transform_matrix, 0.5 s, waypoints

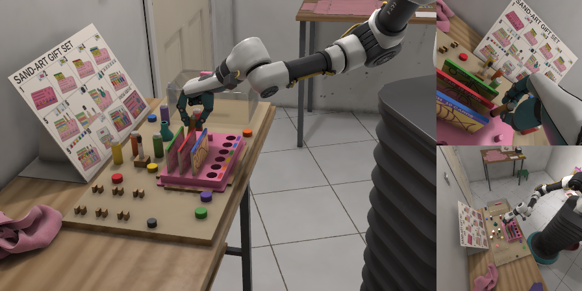R 420 -476 948, 19 -12 -97, 85 -49 22, 10, tips 15 33 125, 23 59 125, 6 58 125, -10 43 56, -22 42 51. Base. Camera 646 716 1541, -20 -85 -48, -96 26 -5
matrix: 0.499 0.845 0.192 0.420 0.867 -0.485 -0.116 -0.476 -0.005 0.224 -0.975 0.948; gripper: 0.010; thumb: 0.015 0.033 0.125; index: 0.023 0.059 0.125; middle: 0.006 0.058 0.125; ring: -0.010 0.043 0.056; little: -0.022 0.042 0.051
base: 0.000 0.000 0.000

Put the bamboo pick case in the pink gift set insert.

matrix: 0.499 0.846 0.187 0.422 0.867 -0.490 -0.096 -0.476 0.010 0.210 -0.978 0.945; gripper: 0.000; thumb: 0.015 0.044 0.121; index: 0.023 0.054 0.124; middle: 0.006 0.053 0.123; little: -0.022 0.041 0.051
